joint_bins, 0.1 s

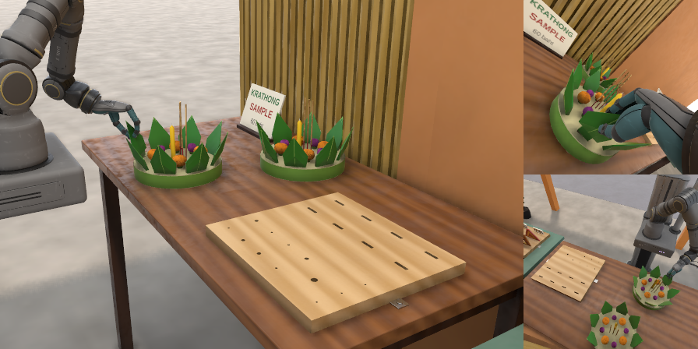R joints -23 39 39 125 92 -84 -18, 368 195 78, 35 -18 -92, 73 -56 39, 5, tips 13 30 104, 18 48 105, 4 47 105. Torso joints 558. Base. Camera -52 -1174 507, 48 80 -36, 86 -51 0

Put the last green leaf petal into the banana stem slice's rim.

126 131 127 124 129 126 123 0 128 128 128 128 128 128 128 128 128 128 128 128 128
